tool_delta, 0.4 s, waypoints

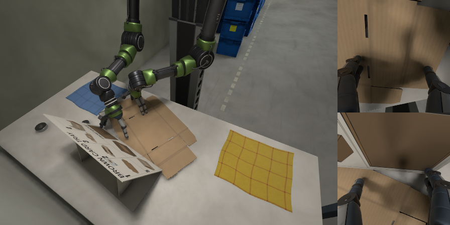R -292 657 456, -18 94 -27, -90 -5 43, 126, tips 0 -75 146, 12 73 146, -12 74 147. L -198 675 650, 0 100 -1, -61 1 80, 126, tips 0 75 145, 12 -75 146, -12 -75 146. Base. Camera 693, -1 76 66, 100 2 0

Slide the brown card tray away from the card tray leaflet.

R501500501500500500500t500500500i500500501m500500500 L498499517500499500499t500501500i500504502m500503501
